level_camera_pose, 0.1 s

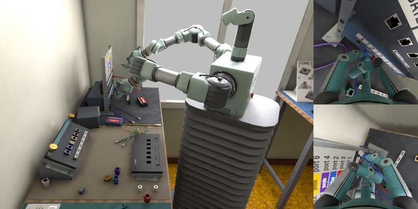R -185 476 1407, -80 57 18, 55 82 -13, 15, tips 0 28 100, 8 5 147, -9 5 147. L -239 622 1215, -74 67 1, -65 -72 24, 20, tips 0 -28 102, 7 -9 146, -14 -6 147. Base. Camera 697, 2 48 88, 100 -5 0
R454619602420557518555582487015t500500500i500500500m500500500 L440655554426567501435428524020t500500500i500500500m500500500 B500500500

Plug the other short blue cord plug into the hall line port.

R454619602420557518555582487019t500500499i480498489m520498489 L441655554426567501435428524030i507495500m494495499
